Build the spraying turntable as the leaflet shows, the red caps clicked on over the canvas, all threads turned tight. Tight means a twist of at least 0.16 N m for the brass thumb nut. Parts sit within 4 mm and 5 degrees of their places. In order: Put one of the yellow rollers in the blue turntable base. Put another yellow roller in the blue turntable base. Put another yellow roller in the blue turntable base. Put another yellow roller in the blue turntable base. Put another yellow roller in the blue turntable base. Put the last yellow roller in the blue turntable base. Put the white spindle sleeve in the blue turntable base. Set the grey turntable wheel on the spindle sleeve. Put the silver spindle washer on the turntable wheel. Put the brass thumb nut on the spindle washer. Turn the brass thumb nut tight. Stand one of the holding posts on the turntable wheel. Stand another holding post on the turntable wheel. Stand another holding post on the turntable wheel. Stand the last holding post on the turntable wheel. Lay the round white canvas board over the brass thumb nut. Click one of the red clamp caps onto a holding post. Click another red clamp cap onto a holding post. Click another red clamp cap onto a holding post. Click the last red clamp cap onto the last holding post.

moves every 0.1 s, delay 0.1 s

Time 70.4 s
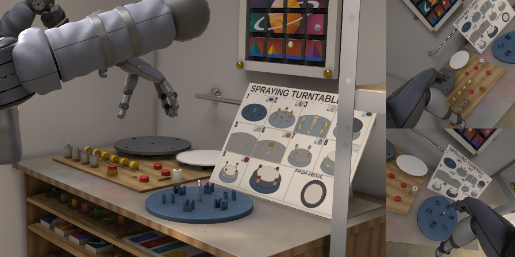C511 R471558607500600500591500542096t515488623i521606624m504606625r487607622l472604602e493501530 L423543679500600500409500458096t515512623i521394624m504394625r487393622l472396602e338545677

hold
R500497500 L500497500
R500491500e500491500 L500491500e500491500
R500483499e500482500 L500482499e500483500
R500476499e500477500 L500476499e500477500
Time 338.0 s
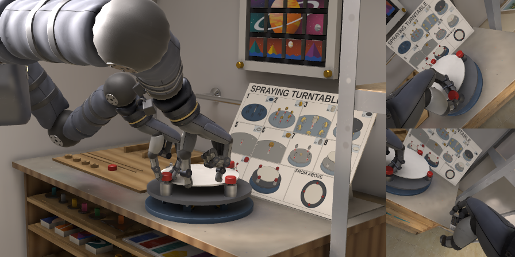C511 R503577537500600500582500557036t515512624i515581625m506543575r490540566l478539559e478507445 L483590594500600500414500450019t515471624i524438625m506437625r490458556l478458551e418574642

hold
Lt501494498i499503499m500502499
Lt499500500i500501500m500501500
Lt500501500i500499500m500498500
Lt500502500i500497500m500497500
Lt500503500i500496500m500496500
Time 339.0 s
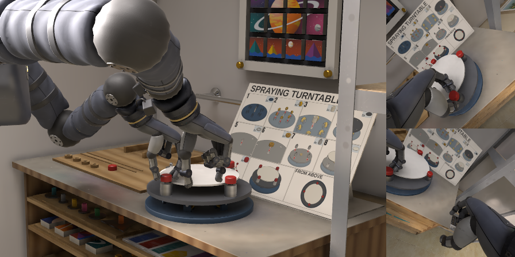C511 R503577537500600500582500557036t515512624i515581625m506543575r490540566l478539559e478507445 L483590594500600500414500450028t514475624i524433626m506433625r490458557l478459551e418574642

L500488501r500501506l501501505
L499487501t500491500i500506500m500508500r500501507l501501506
L500493500t500488500m500511500
L500498500t500495500i500506500m500505500
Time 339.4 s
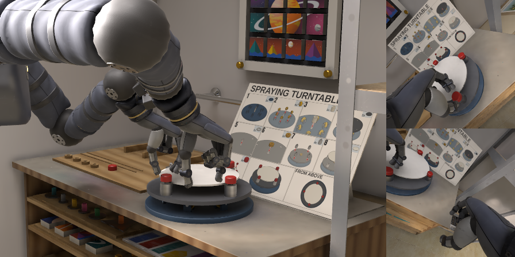C511 R503577537500600500582500557036t515512624i515581625m506543575r490540566l478539559e478507445 L483587595500600500413500450026t515474624i524433626m506433625r490460564l479461557e419574642

Lt500495500i500506500m500504500
Lt501497499i499503499m500502499r500500499
Lt500497500i500504500m500502500r500499500
Lt501497499i500503499m500502499r500500499
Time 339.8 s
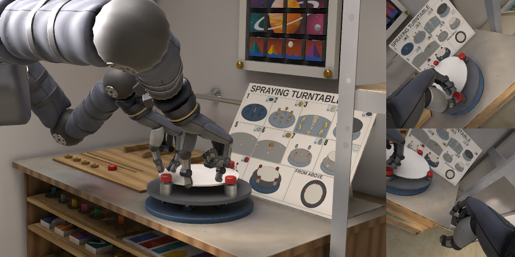C511 R503577537500600500582500557036t515512624i515581625m506543575r490540566l478539559e478507445 L483586595500600500414500450009t515465624i524441626m506442625r490460566l479461560e420573641

Lt500500501i500501500m500501500r500500501
L500503500r500501500
L500508500t500501500r499500500
L500512500r500500499
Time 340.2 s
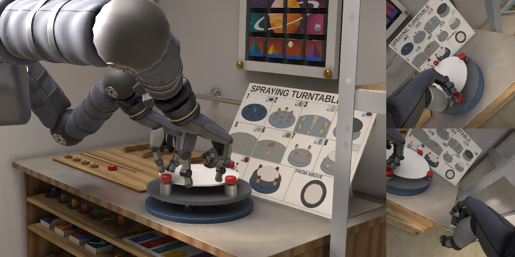C511 R503577537500600500582500557036t515512624i515581625m506543575r490540566l478539559e478507445 L483587594500600500414500450005t515463624i524443625m506443625r490460566l479461560e419574642

L499513500
L499515500m500499501
L499514501
Lm501497502
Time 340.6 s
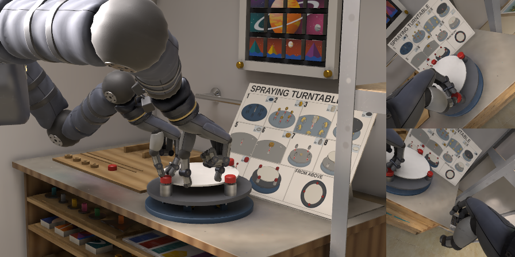C511 R503577537500600500582500557036t515512624i515581625m506543575r490540566l478539559e478507445 L483589594502600500414501450006t515465624i523445624m506445624r490460566l479461560e418574642

Lt501496499m500499501
Lt501491498i500500501m500501500r500499498l500499498
L499508501t501487496i500502499m500503499r500500497l500500497
L499499501r500500497l501500497
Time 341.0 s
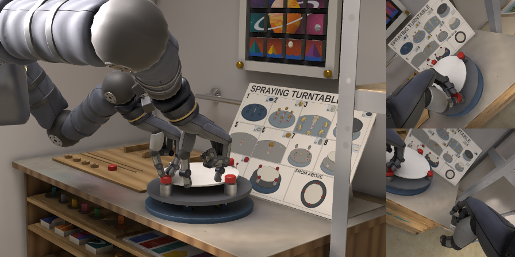C511 R503577537500600500582500557036t515512624i515581625m506543575r490540566l478539559e478507445 L483589594502600500414502450005t515465624i523445624m506445624r490460565l479461558e418574642

L499493504t501491497i500500499m500500499l501500499
L500490510t500506500i500492501m500490501r500500501l500500501e502494509
L499490522500498500500t500521502i501483502m500481502r500500502
L498494537500495500500t500524502i500482501m500480502l500500502
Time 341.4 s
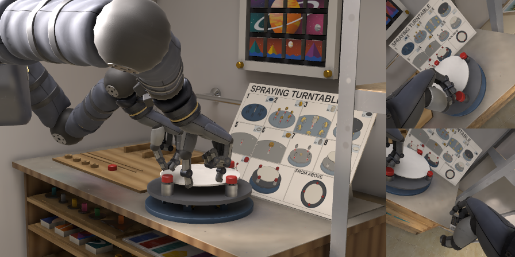C511 R503577537500600500582500557036t515512624i515581625m506543575r490540566l478539559e478507445 L483586598500600500414500449005t515461622i523440624m506441624r490460563l479461557e419573643

L497498547500492500500r500500502l500500502
L498500552500489500500i500494500
L498500553500487500500e479492525
L498500553500486500500e481491524
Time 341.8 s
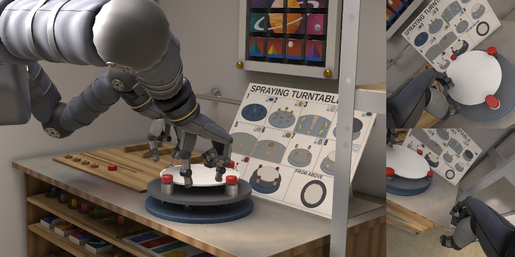C511 R503577537500600500582500557036t515512624i515581625m506543575r490540566l478539559e478507445 L482585618500600500422500438042t515481624i524425625m506425625r490460566l479461559e411571653

L497500554500485500500e481492521
L497500554500485500500e482492518
L494500553501485500500e482492517
L488500551501484500500e479492516
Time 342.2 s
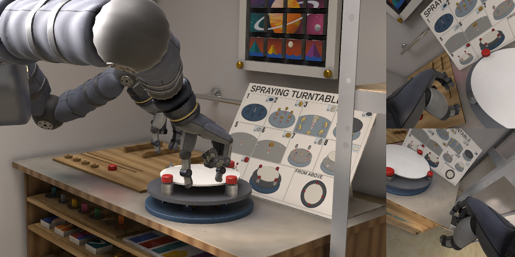C511 R503577537500600500582500557036t515512624i515581625m506543575r490540566l478539559e478507445 L481585642500600499437499422043t515482624i524425625m506424625r490460566l479461559e403567663

L480500548500484500500e475492515
L471500544500484500500e469492514
L465500540501484500500e466491514
L461500536501485500500
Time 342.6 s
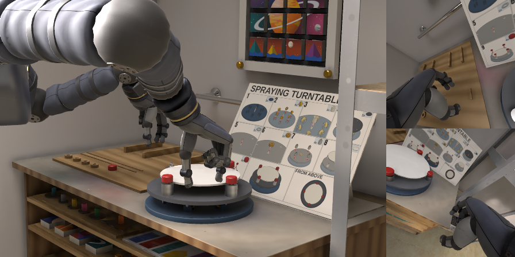C511 R503577537500600500582500557036t515512624i515581625m506543575r490540566l478539559e478507445 L471585663500600499458499409043t515482624i524425625m506424625r490460566l479461559e391564669

L459501534500485500500
L459500534500486501500
L460503534500487501500
L461510533500487500500
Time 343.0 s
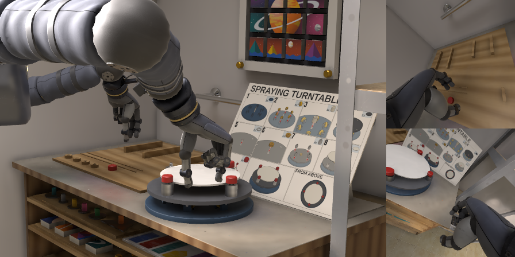C511 R503577537500600500582500557036t515512624i515581625m506543575r490540566l478539559e478507445 L453585678500600500479500402043t515482624i524425625m506424625r490460566l479461559e374558675

L468521527500490500500
L479534517501495501500e475494497
L489537509501498501500e486500495
L496529503
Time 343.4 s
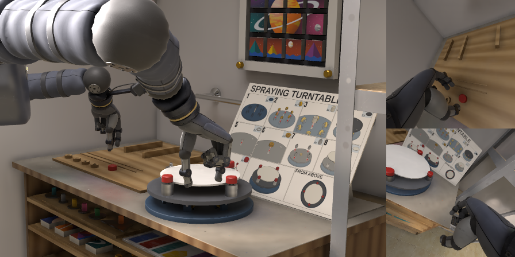C511 R503577537500600500582500557036t515512624i515581625m506543575r490540566l478539559e478507445 L440596688500600500491500400043t515482624i524425625m506424625r490460566l479461559e359553675

L499517500
L500507500
hold
hold
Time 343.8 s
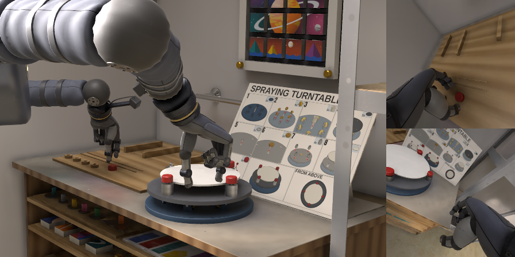C511 R503577537500600500582500557036t515512624i515581625m506543575r490540566l478539559e478507445 L440603689500600500491500400043t515482624i524425625m506424625r490460566l479461559e357555673

hold
L502507499t500497500i500501500m500501500
L503514498t500493500i500503500m500503500r500500499l500500499
L503516498t500498500i500501500m500501500r499500500l501500500
L501513500t500495499i500503499m500503499r500500499l500500499
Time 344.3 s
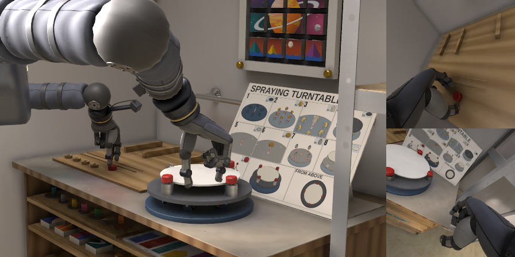C511 R503577537500600500582500557036t515512624i515581625m506543575r490540566l478539559e478507445 L441606688500600500491500400039t515479624i524426625m506425625r490460566l479461559e358556672

L500508500t500502500i500500501m500501500r500500501l500500501
Li500500501
Lm500499501
Lt500497501i500505500m500504500
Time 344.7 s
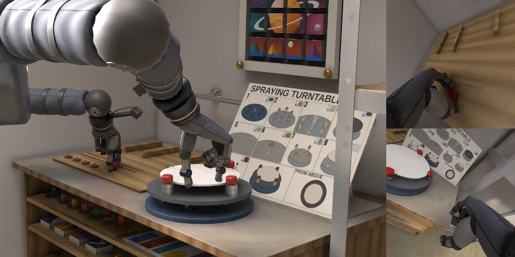C511 R503577537500600500582500557036t515512624i515581625m506543575r490540566l478539559e478507445 L441609688500600500491500400037t515479624i524427626m506427625r490460566l478461560e358558671

Li500507500m500505500
Lt500496500i500507499m500505499
Lt500495500i500507500m500505500
Lt500495500i500506500m500505500
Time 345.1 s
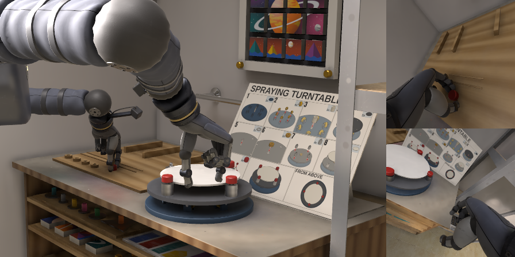C511 R503577537500600500582500557036t515512624i515581625m506543575r490540566l478539559e478507445 L441609688500600500491500400027t515475625i524434625m506432625r490460566l478461560e358558671

Lt500495500i500505500
Lt500499500i500502500m500505500
Lm500505500
Lt500496499i499503499m500500499
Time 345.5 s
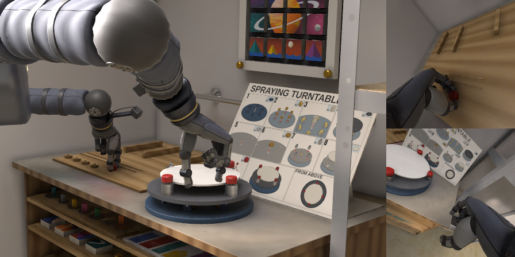C511 R503577537500600500582500557036t515512624i515581625m506543575r490540566l478539559e478507445 L441609688500600500491500400021t515473625i524438626m506436625r490460566l478461560e358558671

Lt500491498i499505499m500501499r500500499l501500499
Lt501488497i499506498m500502498r500500497l501500497
hold
L500499500m500504499r500500497l501500497
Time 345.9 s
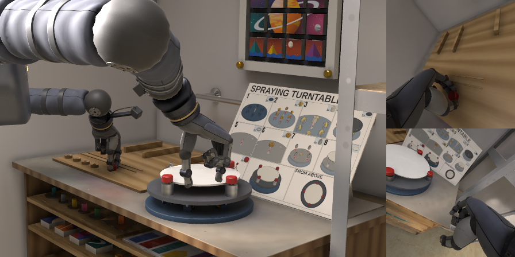C511 R503577537500600500582500557036t515512624i515581625m506543575r490540566l478539559e478507445 L441609688500600500491500400020t515472625i524438626m506437625r490460565l479461559e358558671

L500492500r500500497l501500497
L500482500r500500497
L501468499500505500500i499506498m500504498r500500497l500500498
L504458498500510500500r500500497l500500498e497476517
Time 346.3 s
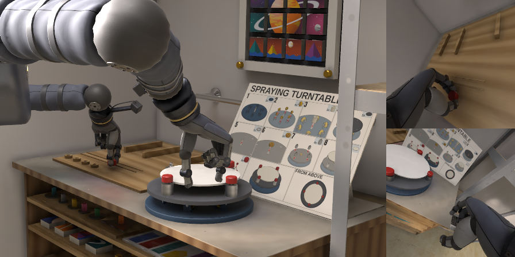C511 R503577537500600500582500557036t515512624i515581625m506543575r490540566l478539559e478507445 L441604688500600500490500400019t515472624i524438626m506437625r490460561l480461555e358557672

L513456493500514500500l500500498
L524461487500517500500t501489497i499507498r500499498l500499498
L534475482499518500500t501488497
L540488478499518500500m500505498
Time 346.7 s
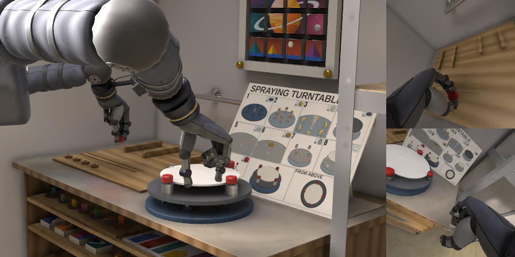C511 R503577537500600500582500557036t515512624i515581625m506543575r490540566l478539559e478507445 L448586684500600500468500405019t515471624i524439626m506437625r491460558l479460552e361549678

L540497474500518500500r499499499l500499499
L536500470500518500500
L532500465500519499500t502488497i498507498r499499499l500499499
L528499462500519499500r500498499
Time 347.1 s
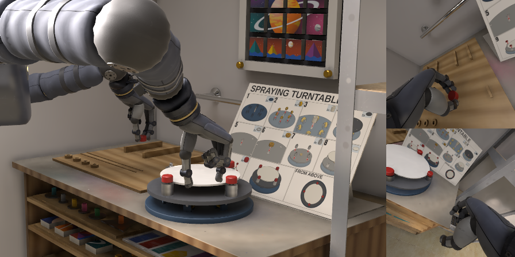C511 R503577537500600500582500557036t515512624i515581625m506543575r490540566l478539559e478507445 L465585672499600500443499418019t515471624i525439626m506437625r490459557l478459551e375556677

L523500458500518499500
L521500454499518499500
L520500452499517500500e526510489
L520500452500516500500e529509487
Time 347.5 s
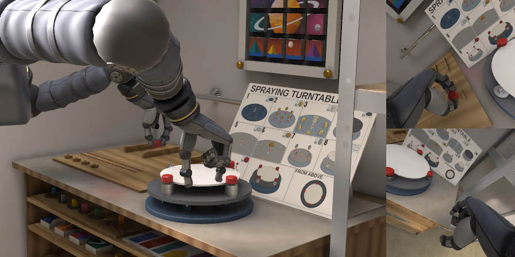C511 R503577537500600500582500557036t515512624i515581625m506543575r490540566l478539559e478507445 L476585653500600500423500437019t515471624i524438626m506437625r490457556l478459551e386561672

L519501453500512500500e530512483
L517503457499507500500e528512481
L512506470500503500500e519510484
L507507483500501499500
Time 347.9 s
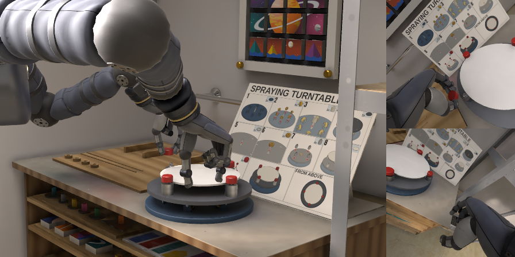C511 R503577537500600500582500557036t515512624i515581625m506543575r490540566l478539559e478507445 L484585633500600500414500449019t516471624i524438626m506437625r490457556l478459551e399566665

L502505493
L500502499
hold
hold
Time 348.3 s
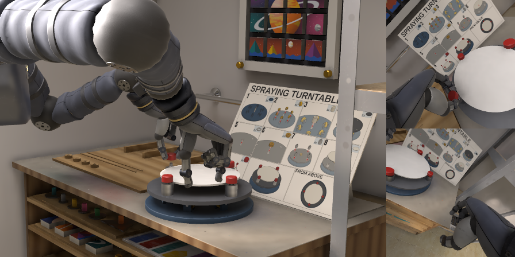C511 R503577537500600500582500557036t515512624i515581625m506543575r490540566l478539559e478507445 L485587631500600500414500450019t516471624i524438626m506437625r490457556l478459551e402568662

L500504500
L500507500
L500508501
L500508501
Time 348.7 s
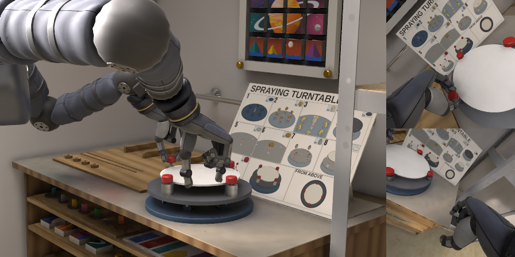C511 R503577537500600500582500557036t515512624i515581625m506543575r490540566l478539559e478507445 L485589630500600500414500450019t516471624i524438626m506437625r490457556l478459551e401568662

L500505500
hold
hold
Lt500491498i499506499m500503499
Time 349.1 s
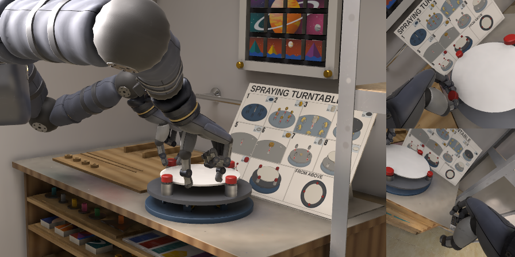C511 R503577537500600500582500557036t515512624i515581625m506543575r490540566l478539559e478507445 L485591631500600500414500450019t516471624i524438626m506437625r490457556l478459551e400569662

Lt500497500i500502500m500501500
Lt500501500i500499500m500499500
Lt500502500i500498500m500498500
Lt500503500i500496500m500497500
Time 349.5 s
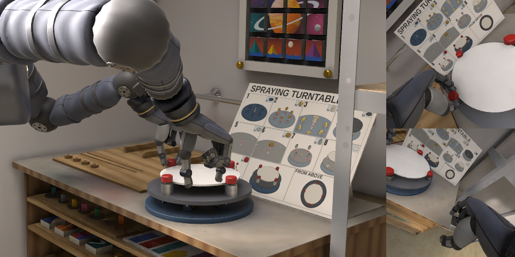C511 R503577537500600500582500557036t515512624i515581625m506543575r490540566l478539559e478507445 L485591631500600500414500450022t515473625i524437626m506436625r490457556l478459551e400569662

Lt500503500m500496500
Lt500502500i500495500m500498500r500501501l500501501
Lt500500499i500497499m500499500r500503503l501502503
Lm500499500r500502506l500502505
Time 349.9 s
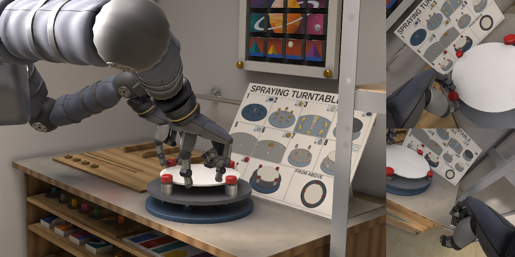C511 R503577537500600500582500557036t515512624i515581625m506543575r490540566l478539559e478507445 L485591631500600500414500450028t515476625i524434626m507433625r490458556l478459551e400569662

Lt500499500r500501504
L500498500r500500503l500500502
L499491500r500500502l501500502
L499484501r500500502
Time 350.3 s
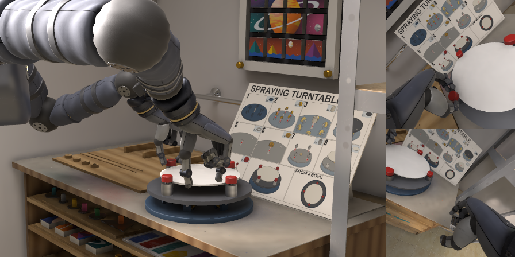C511 R503577537500600500582500557036t515512624i515581625m506543575r490540566l478539559e478507445 L485591631500600500414500450028t515475624i524432625m507432625r490460561l478461556e400569662

L499487501r500500502
Lr500500502l500500502
Lr500500502
Lt500495500i499504500m500504500r500500502l500500502
Lt500489500i499511500m500511500
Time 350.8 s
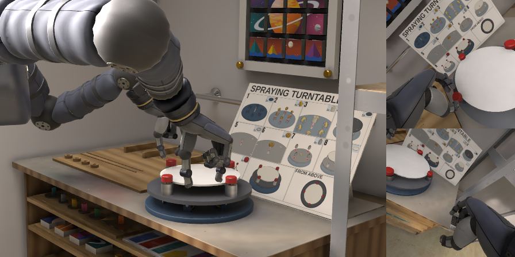C511 R503577537500600500582500557036t515512624i515581625m506543575r490540566l478539559e478507445 L485586631500600500414500450028t515475624i524432625m507432625r490460565l479461558e402568662

Lt500495499i499502500m500501500
Lt500498500i500502500m500502500
Lt500500499i500501500m500501500
Lt500495499i500505499m500505499r500500499l500500499
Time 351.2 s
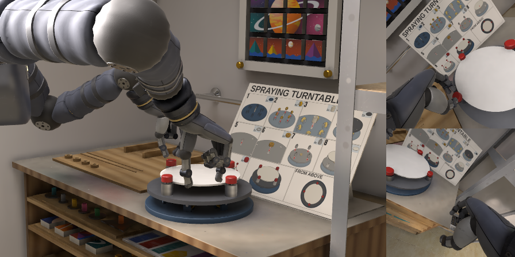C511 R503577537500600500582500557036t515512624i515581625m506543575r490540566l478539559e478507445 L485586631500600500414500450016t515468624i523437625m507436625r490460566l479461560e402568662

Lt500498500i500503500m500503500r499500500l501500500
Lt500498501i500503500m500503500
Lt500501500i500499500m499500500r500500501
Lt500495499i500503499m500503499r500500499l500500499
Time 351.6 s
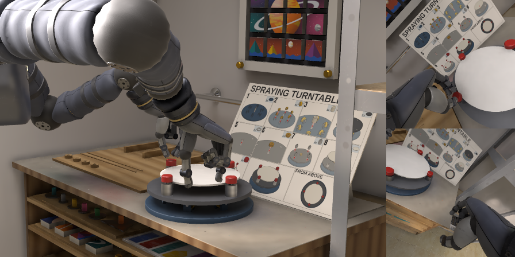C511 R503577537500600500582500557036t515512624i515581625m506543575r490540566l478539559e478507445 L485586631500600500414500450009t515465624i523442625m506441625r490460566l479461559e402568662

L500501500t500499500i500501500m500501500r501500500l499500500
L500505500t500495499i500503500m500502500r500500499l500500499
L500511500t501492498i499503499m500503499r500500497l501500497
L500513500t500499500i500499500m500501500r500500501l501500500
L499514500500500501500t500503501i501498501m500499501
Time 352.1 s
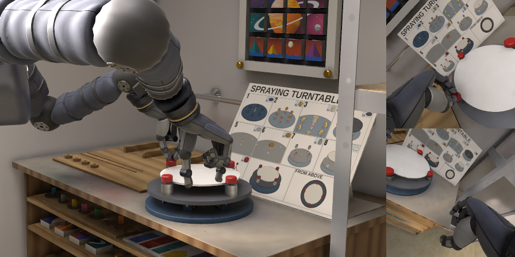C511 R503577537500600500582500557036t515512624i515581625m506543575r490540566l478539559e478507445 L485588631500600500414500450003t515462623i523444625m506443625r490460565l478461559e401568662

L499514500t499507502m500497502r500500502
Lt499508503i501497502m500496502l500500501
Lt499509503i501496502
Lt498510503i501495502m500495503
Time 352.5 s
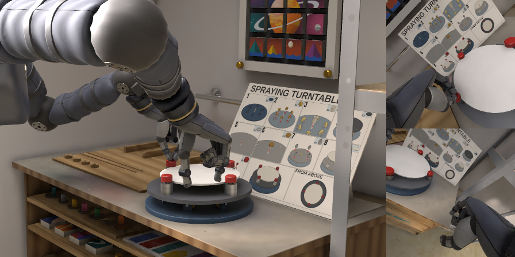C511 R503577537500600500582500557036t515512624i515581625m506543575r490540566l478539559e478507445 L485589631502600500414502450000t516459623i523446624m506445624r490460566l479461559e400568662

Lt498511503i502494502
L499513500t498512503i502493502
L499508500
L500503500t499513503i502492502m501494502
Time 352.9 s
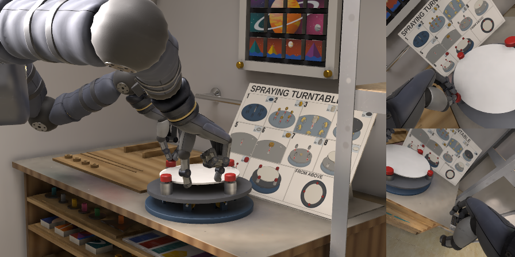C511 R503577537500600500582500557036t515512624i515581625m506543575r490540566l478539559e478507445 L485589631502600500414502450000t515459623i523446624m506444625r490460566l479461559e400568662

L502503502t499513503m501494502
L502503503t499512502i500499500m501495502
L500500502i499503499m500501500
L499496501t498510500i499499499m500498498
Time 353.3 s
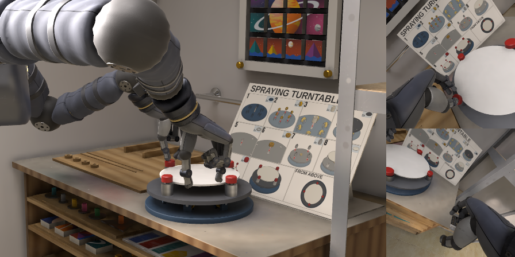C511 R503578537500600500582500557036t515512624i515581625m506543575r490540566l478539559e478507445 L486588631500600500414500450014t515467625i525438626m507439627r490460566l479461559e401568662

L500489500t498517499i499489499m499490498
L498481500t500516498i500480500m500481499
L488473502500501500500t501514499i500479500m500480500e502490510
L478470504500503500500t501507499
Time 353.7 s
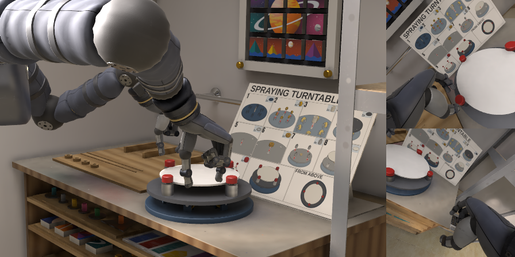C511 R503577537500600500582500557036t515512624i515581625m506543575r490540566l478539559e478507445 L485583632500600500414500450040t514484625i524430625m506429625r490460566l479461559e403567662

L467477506500505500500
L462487506500505500500
L468494504500504500500
L480497502500503501500
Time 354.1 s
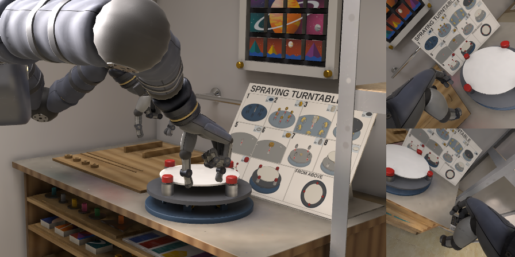C511 R503577537500600500582500557036t515512624i515581625m506543575r490540566l478539559e478507445 L474574633500600500411500454060t515491624i524416625m507416625r490460566l479461559e395563669

L491499501
hold
hold
hold
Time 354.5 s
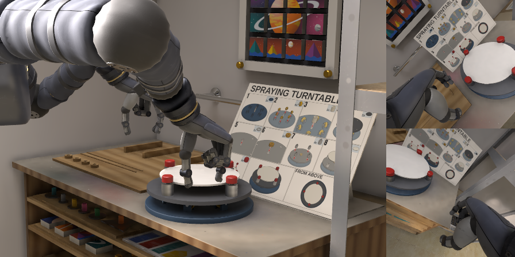C511 R503577537500600500582500557036t515512624i515581625m506543575r490540566l478539559e478507445 L467572634500600500410500457060t515491624i524416625m507416625r490460566l479461559e391561672

L505503499t500494500i500505500m500505500
L511508498500499500500
L519514496500497500500t500494500i500505500m500505500
L526518494500496500500t500495500i500505500m500505500
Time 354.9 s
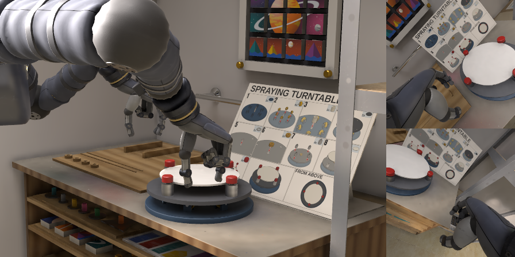C511 R503577537500600500582500557036t515512624i515581625m506543575r490540566l478539559e478507445 L469574634500600500410500457053t515487624i524420625m507420625r490460566l479461559e392562671

L529520493500495499500i500505500m500505500
L527521493500495499500t500496500
L520517495m500501500
L512511497500499500500t501493499i499503499m500503499r500499498l500499498
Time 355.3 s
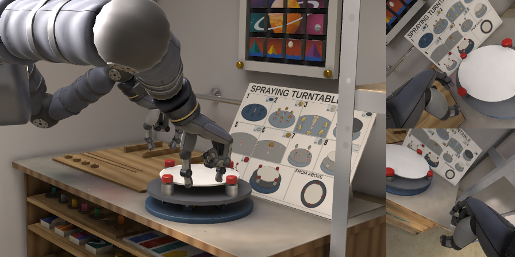C511 R503577537500600500582500557036t515512624i515581625m506543575r490540566l478539559e478507445 L481583631500600500413500451042t515482624i524425625m507425625r490460566l479461559e400567664

L505506499t500499500i500501500m500501500r500499500l501500500
Li500499500m500499500r500500501l500500501
hold
Lm500499500
